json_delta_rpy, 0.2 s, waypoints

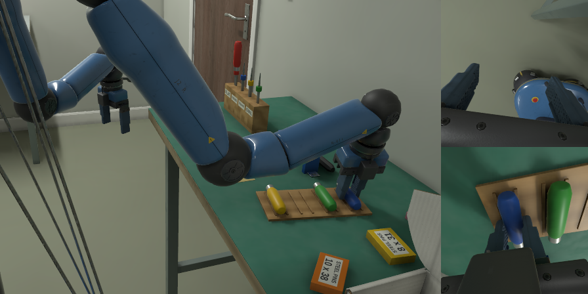R 560 -399 846, 14 19 -97, -81 59 0, 24. L 469 376 776, 4 0 -100, 2 -100 0, 94. Base. Camera -262 -765 1347, 66 61 -43, 70 -72 5

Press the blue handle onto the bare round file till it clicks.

{"right": {"position": {"x": 0.6, "y": 0.4, "z": 18.1}, "rotation": {"roll": -0.1, "pitch": -0.2, "yaw": 0.1}, "grip": 0.00}, "left": {"position": {"x": 0.3, "y": 0.4, "z": 0.2}}}
